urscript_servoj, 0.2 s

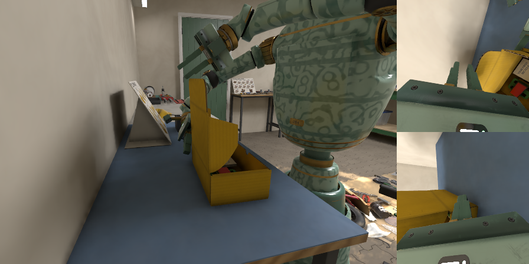R joints 68 40 -90 86 111 -19 27, 568 -77 46, 39 75 -54, 13 -62 -77, 0. L joints 102 17 -91 103 67 -89 16, 590 -20 297, 79 -20 -58, -56 15 -82, 19. Torso joints 317. Base. Camera 793 490 278, -41 -87 -27, -90 43 -1
servoj([1.1925, 0.6931, -1.5744, 1.4957, 1.9437, -0.3307, 0.4645]) # right
rq_move(255) # right
servoj([1.7852, 0.3002, -1.5900, 1.7995, 1.1651, -1.5525, 0.2720]) # left
rq_move(211) # left
set_torso([0.317])
set_base([0.000, 0.000, 0.0000])

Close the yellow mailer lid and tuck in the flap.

servoj([1.2006, 0.7005, -1.5931, 1.5162, 1.9196, -0.3129, 0.4870]) # right
rq_move(254) # right
servoj([1.7602, 0.3408, -1.6142, 1.9498, 1.1013, -1.6399, 0.4062]) # left
set_base([0.000, 0.000, -0.0001])
